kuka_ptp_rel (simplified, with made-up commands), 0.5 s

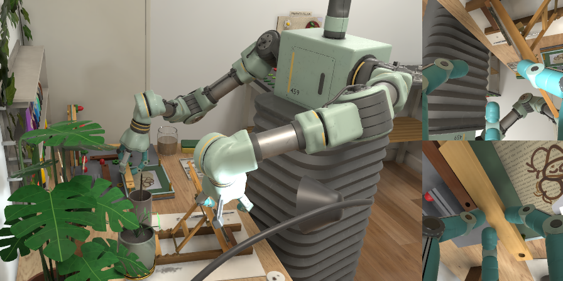R joints 33 34 -26 101 81 -133 -28, 530 -332 76, 24 -14 -96, -19 96 -19, 20, tips 0 -18 145, 21 12 146, -13 3 145. L joints 99 29 -119 64 -66 106 -26, 507 156 235, -49 -45 -75, 87 -35 -36, 61, tips 0 39 147, 33 -19 146, -33 -19 146. Torso joints 403. Base. Camera 1058 807 763, -55 -72 -42, -81 58 6

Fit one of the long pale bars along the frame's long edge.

R: PTP_REL {A1 -0.42, A2 -0.12, A3 -0.08, A4 0.01, A5 -0.70, A6 0.61, A7 -0.31}
R: GRIP(5.9)
L: GRIP(61.2)
